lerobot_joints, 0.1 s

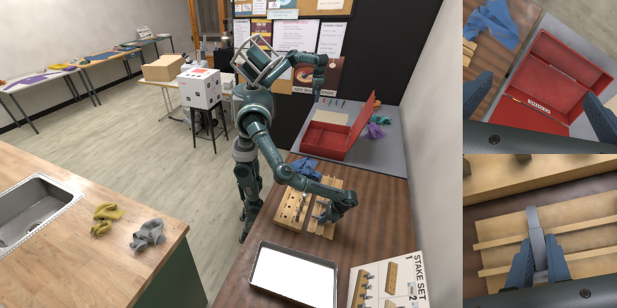R joints 45 52 -48 51 72 -101 11, 406 -496 32, -40 13 -91, 33 95 0, 16. L joints 125 32 -96 99 121 -98 68, 403 107 428, 0 0 -100, 0 100 0, 110. Torso joints 504. Base. Camera 121 -1238 1005, -16 78 -61, 99 14 -7
{"right_j1.pos": 45.3, "right_j2.pos": 52.0, "right_j3.pos": -48.1, "right_j4.pos": 51.2, "right_j5.pos": 71.8, "right_j6.pos": -101.4, "right_j7.pos": 10.9, "right_grip.pos": 14, "left_j1.pos": 125.0, "left_j2.pos": 31.7, "left_j3.pos": -95.9, "left_j4.pos": 99.1, "left_j5.pos": 121.4, "left_j6.pos": -97.8, "left_j7.pos": 68.0, "left_grip.pos": 100, "t1.pos": 503.8, "forward.pos": 0.0, "left.pos": 0.0, "turn_left.pos": 0.0}

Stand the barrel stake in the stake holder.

{"right_j1.pos": 45.4, "right_j2.pos": 54.2, "right_j3.pos": -48.3, "right_j4.pos": 55.0, "right_j5.pos": 73.5, "right_j6.pos": -102.1, "right_j7.pos": 12.7, "right_grip.pos": 0, "left_j1.pos": 125.1, "left_j2.pos": 31.8, "left_j3.pos": -95.9, "left_j4.pos": 99.1, "left_j5.pos": 121.4, "left_j6.pos": -97.9, "left_j7.pos": 68.0, "left_grip.pos": 100, "t1.pos": 503.4, "forward.pos": 0.0, "left.pos": 0.0, "turn_left.pos": 0.0}
